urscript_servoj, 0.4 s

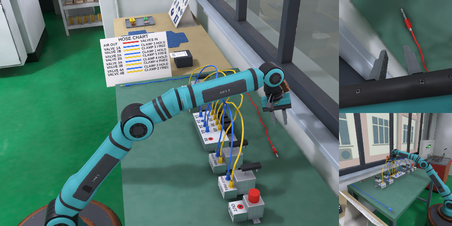R joints -30 36 45 -7 85 -66, 925 464 145, 26 1 -97, -96 -10 -26, 32. Base. Camera 939 -778 1001, -31 77 -55, 94 34 -7
servoj([-0.5194, 0.6341, 0.7897, -0.1170, 1.4780, -1.1595])
rq_move(182)
set_base([0.000, 0.000, 0.0000])

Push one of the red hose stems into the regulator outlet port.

servoj([-0.5637, 0.6774, 0.7875, -0.3648, 1.5641, -1.6285])
rq_move(175)
set_base([0.000, 0.000, -0.0001])
